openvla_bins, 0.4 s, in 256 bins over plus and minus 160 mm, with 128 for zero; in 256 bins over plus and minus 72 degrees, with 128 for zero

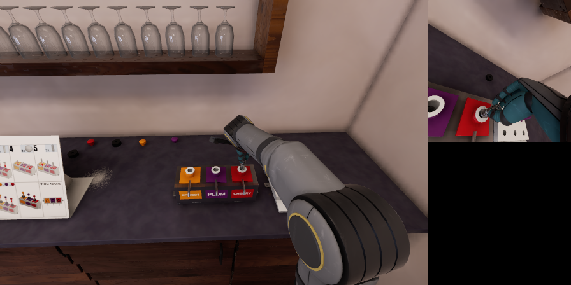R 100 55 687, 0 78 63, 47 -55 69, 10, tips 13 26 104, 18 48 105, 3 50 106. Base. Camera 662, 0 -78 -63

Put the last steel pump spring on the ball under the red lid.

127 129 130 127 129 127 0 128 128 128 128 128 128 128 128 128 128 128 128
